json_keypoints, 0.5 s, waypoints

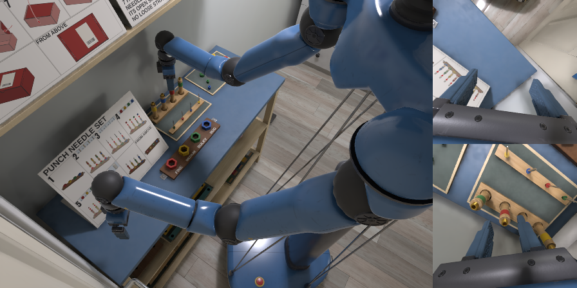R 524 -530 135, 0 0 -100, -14 99 0, 44. L 589 112 216, 0 0 -100, 0 100 0, 94. Base. Camera 342 444 1143, -2 -55 -84, -100 -1 3
{"right": {"points": [524.7, -529.2, 254.6, 528.7, -561.0, 134.7, 519.9, -498.0, 134.6]}, "left": {"points": [588.8, 111.5, 336.1, 588.8, 168.5, 216.1, 588.7, 54.5, 216.1]}, "base": [0.0, 0.0, 0.000]}

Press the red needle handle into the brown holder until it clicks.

{"right": {"points": [524.4, -530.3, 201.9, 528.5, -562.1, 82.0, 519.6, -499.2, 81.9]}, "left": {"points": [588.9, 111.7, 336.0, 588.9, 168.7, 216.0, 588.9, 54.7, 216.0]}}
